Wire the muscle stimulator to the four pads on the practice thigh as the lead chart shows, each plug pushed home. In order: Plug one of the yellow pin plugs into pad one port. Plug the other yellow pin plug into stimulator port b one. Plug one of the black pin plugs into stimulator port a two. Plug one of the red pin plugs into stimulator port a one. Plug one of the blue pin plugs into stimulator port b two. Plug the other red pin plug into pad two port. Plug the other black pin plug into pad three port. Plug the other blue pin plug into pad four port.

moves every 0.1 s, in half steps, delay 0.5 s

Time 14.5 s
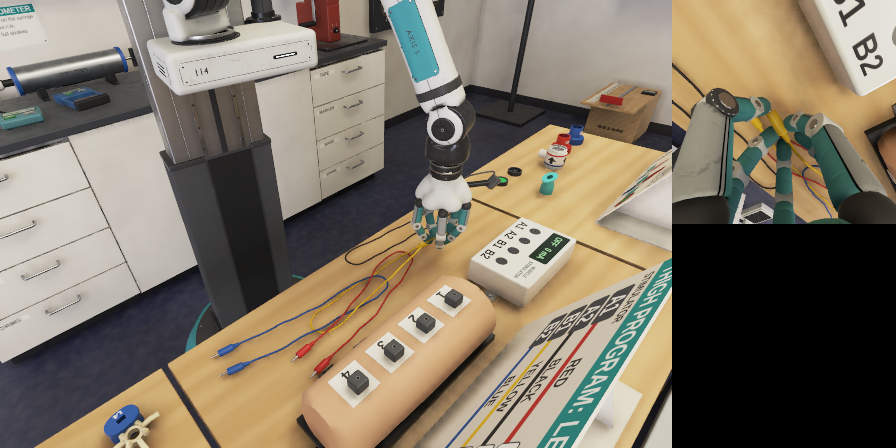C535 R545632419501600501426502433035t500464646i511498647m512516647r488516647l488497648e497482444

hold
Rt500509500m497496500r503496499
Rt500509500m497495499r504495498
hold
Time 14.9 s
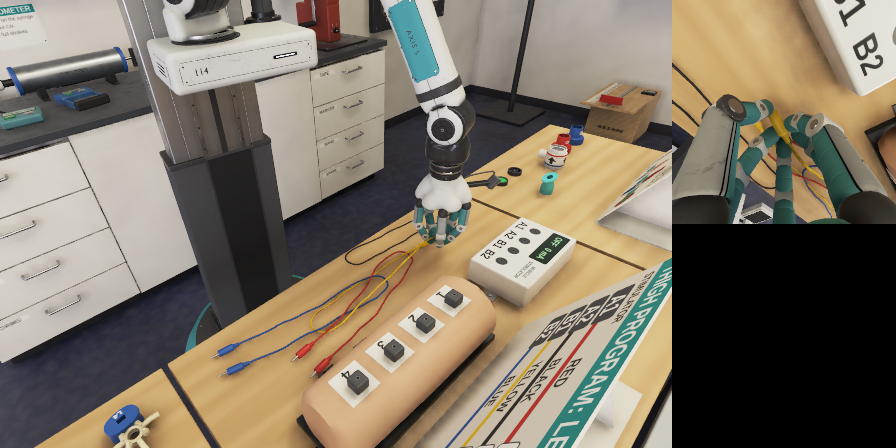C535 R545632419501600501426502433026t500469649i511498647m509513647r491513647l488498648e497482444

hold
hold
hold
hold
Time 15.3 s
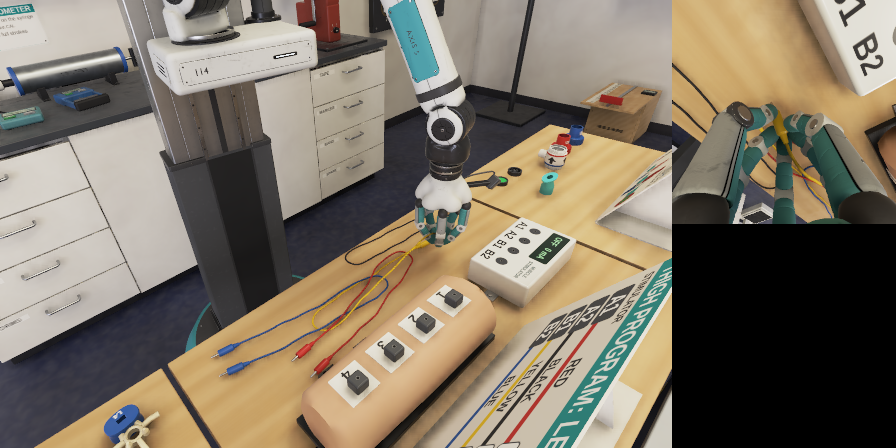C535 R545632419501600501426502433016t500476651i511498647m507511648r493510648l488497648e497482444

hold
hold
hold
R496474498
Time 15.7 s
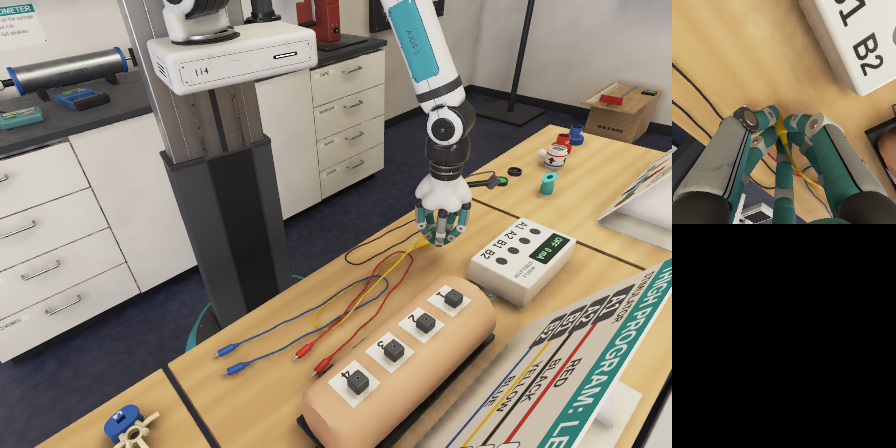C535 R545632419501600501426502433014t500478651i511498647m507510648r494509648l488497648e497482444

R497450492497498497500
R494434473492496492500
R490428454487494490500
R487434426480488487500
